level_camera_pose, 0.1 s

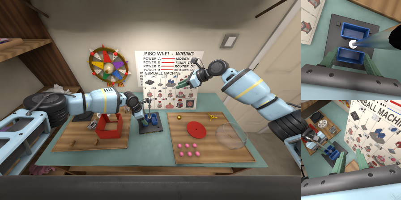R 172 353 491, -63 70 35, 49 0 87, 29. L -34 565 400, 36 93 6, 14 0 -99, 69. Base. Head 0 44. Camera 627, 0 70 72, 100 0 0
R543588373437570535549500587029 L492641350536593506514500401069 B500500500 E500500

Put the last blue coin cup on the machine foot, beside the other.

L491641350536593506514500401059
